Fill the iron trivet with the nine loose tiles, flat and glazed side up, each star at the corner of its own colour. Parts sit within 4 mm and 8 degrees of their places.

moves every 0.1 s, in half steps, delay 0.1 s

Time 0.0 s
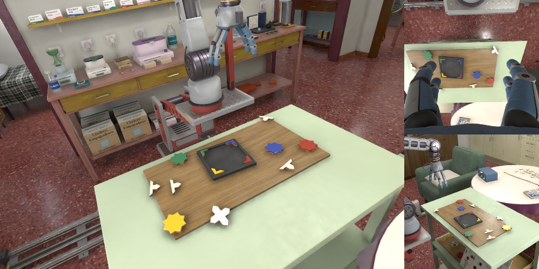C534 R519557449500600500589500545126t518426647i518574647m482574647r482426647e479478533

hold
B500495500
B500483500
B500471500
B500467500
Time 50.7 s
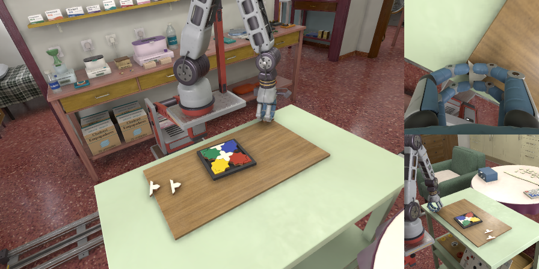C534 R552632462500600500452500412004t518490631i518509631m482510631r482490631e516484482

Rt500501498i500497498m500496498r500504498
Rt500503497i500495496m500494496r500506496
hold
R500492500m500494497r500507497
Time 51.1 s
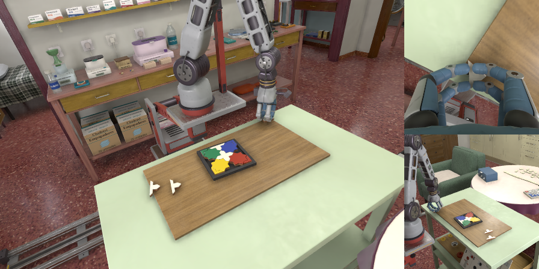C534 R552632462500600500452500412003t518490630i518509631m482509631r482490631e516483482

R499482498t500504498i500494496m500493496r500507496
R496468493500502500500i500493496m500492496r500508496
R488460484500506500500t500505497i500492495m500491495r500509495
R474458462500516500500
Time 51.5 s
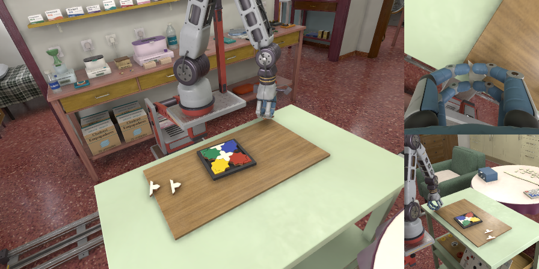C534 R550625460500600500450500413003t518490631i518509631m482509631r482490631e510481485

R458468439500526500500t500506496i500490494m500490494r500511494
R447478422500534500500
R443488415501536502500
R442494414501536502500
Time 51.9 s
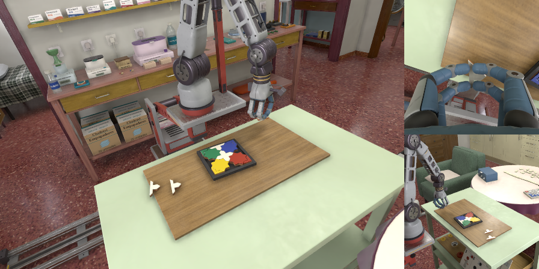C534 R540620445500600501432501427003t518490630i518509631m482509631r482490631e502479482

R439500413498536501500
R439504413498536501500
R442508414498536501500
R445510419498532501500
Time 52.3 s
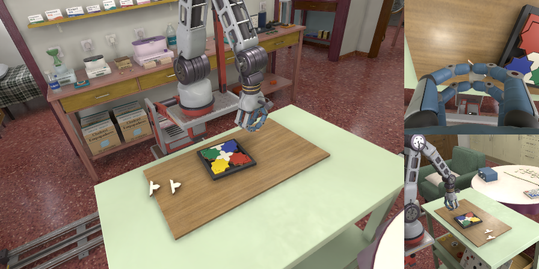C534 R528621426501600501415501448003t518490630i518509631m482509631r482490631e498481473

R450512427498528501500
R459514440499522503500
R470516455499516503500
R481514471498510501500
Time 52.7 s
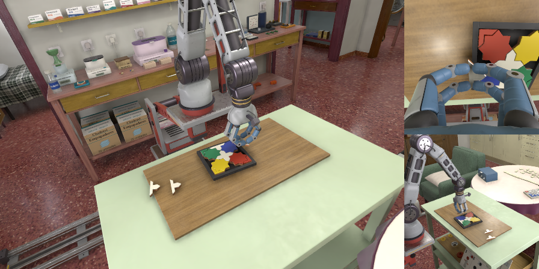C534 R519624413500600501407500463003t518490630i518509631m482509631r482490631e497484463

R489510485
R497506495
hold
hold
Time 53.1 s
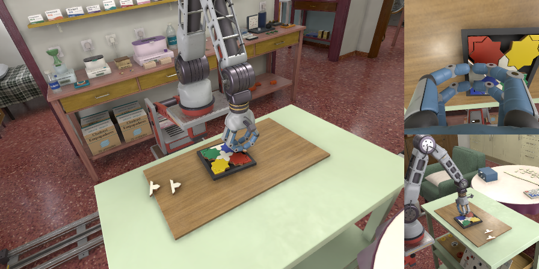C534 R517625411500600500406500465003t518490630i518509631m482509631r482490631e497485461

R500500500
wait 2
R500506500
R499512498
R499512498
R500510500
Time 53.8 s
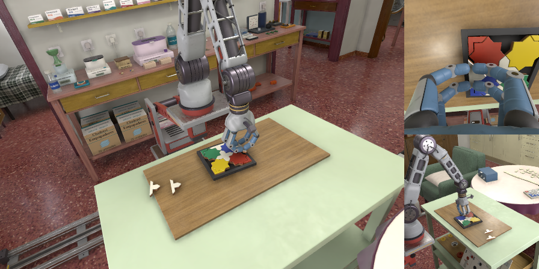C534 R517627410500600500406500465003t518490630i518509631m482509631r482490631e497486460

R500508500
R500508500t500504498i500492495m500492496r500509495
R500506500t500501499i500497498m500497498r500503498
R500504500t500499500i500501500m500501500r500499500
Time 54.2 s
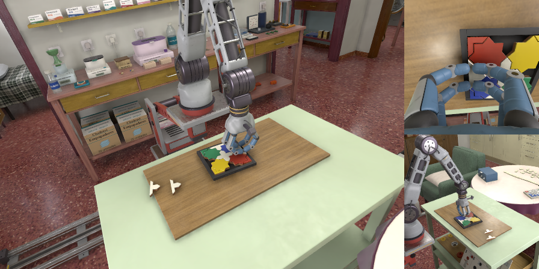C534 R517629410500600500406500465003t518490631i518509631m482509631r482490631e498486458

R500502500
Rt500499500i500502500m500502500r500499500
Rt500497500i500504500m500504500r500497500
Rt500496500i500505500m500505500r500496500
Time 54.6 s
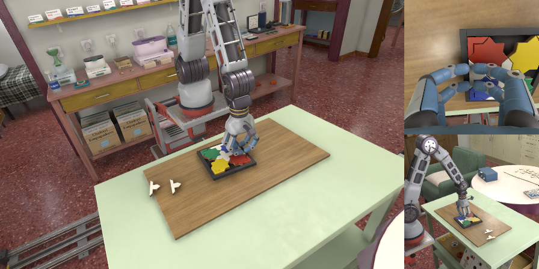C534 R517629410500600500406500465005t518489631i518510631m482510631r482489631e498487458

Rt500497500
Ri500502500m500502500
hold
R500498500
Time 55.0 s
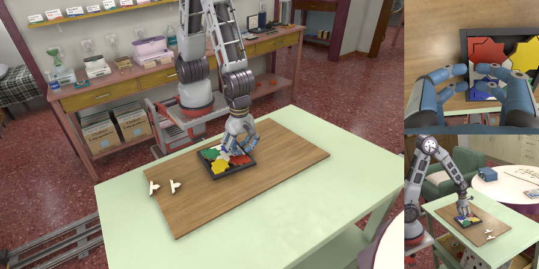C534 R517629410500600500406500465013t518485631i518514631m482514631r482485631e498487458

R500490500
R496482498500502500500t500499500i500501500m500501500r500499500
R480476489t500496500i500504500m500504500r500496500
R462476478500502500500
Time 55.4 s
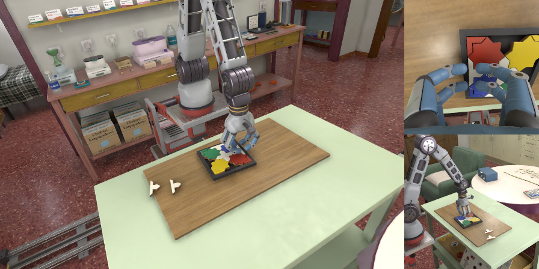C534 R515626409500600500406500465015t518484630i518515631m482515631r482484631e496485460

R442478466500504500500
R426482459500506500500
R414488454500506500500
R409492448501506502500
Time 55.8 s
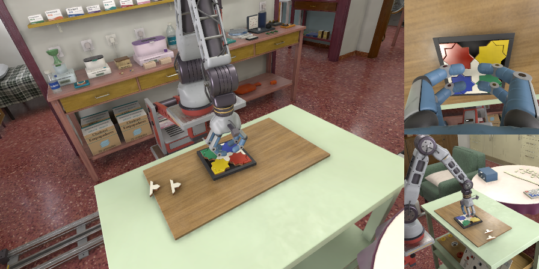C534 R501622401501600500405501469021t518482630i518518631m482518631r482481631e489485459

R406496448501506502500
R407498449500506500500
R407500449498506501500
R409502448499506503500
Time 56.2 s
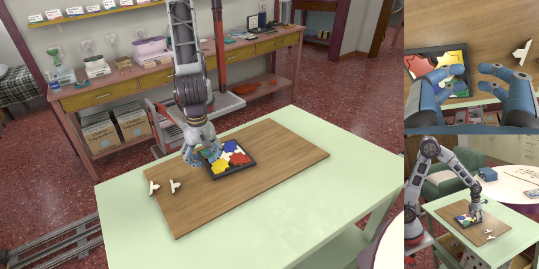C534 R481621390501600500404501473021t518482630i518518631m482518631r482481631e480488452

R415506452
R422510457498504501500
R436512465498504501500
R451512475500504500500
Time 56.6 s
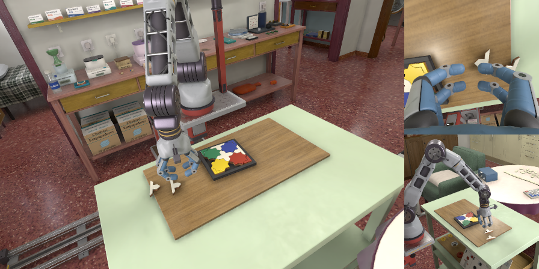C534 R464623380500600500403500477021t518482630i518518631m482518631r482481631e472492445

R470512483
R483510491
R494506497
hold
